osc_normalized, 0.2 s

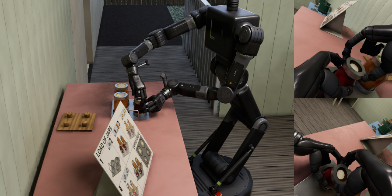R 536 21 96, 0 0 -100, -7 100 0, 49, tips 13 14 124, 23 78 125, 6 79 126, -10 43 56, -22 42 51. L 527 24 50, 86 -30 -41, -32 -95 0, 55, tips 15 -12 124, 24 -83 125, 7 -82 125, -10 -40 60, -21 -40 54. Base. Camera 1199 1767 1026, -34 -83 -44, -93 37 1

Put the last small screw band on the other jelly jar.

[-0.003, -0.002, -0.001, -0.001, 0.000, -0.440, 0.29, 0.000, 0.000, 0.000, 0.000, 0.000, 0.000, 0.000, 0.000, 0.000, 0.000, 0.000, 0.000, 0.000, 0.000, 0.000, 0.000, -0.002, 0.000, 0.000, 0.000, 0.000, 0.16, 0.000, 0.000, 0.000, 0.000, 0.000, 0.000, 0.000, 0.000, 0.000, 0.000, -0.003, -0.009, 0.000, 0.001, -0.006, 0.000, 0.000, 0.000]
